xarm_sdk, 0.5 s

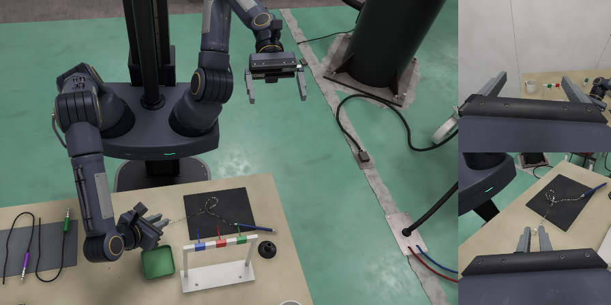R 465 43 63, -58 53 -62, 64 76 4, 15. L 328 332 412, 100 0 -9, 0 -100 -8, 110. Camera 954 116 1054, -58 11 -80, 8 99 8
right.set_servo_cartesian([464.9, 43.3, 62.8, 176.0, -51.4, 143.0])
right.set_gripper_position(118)
left.set_servo_cartesian([328.2, 332.2, 412.2, -138.8, -82.8, -41.3])
left.set_gripper_position(850)

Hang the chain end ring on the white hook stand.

right.set_servo_cartesian([457.3, 52.2, 30.2, 179.7, -50.1, 144.3])
left.set_servo_cartesian([328.0, 332.6, 412.0, -138.0, -82.9, -42.1])
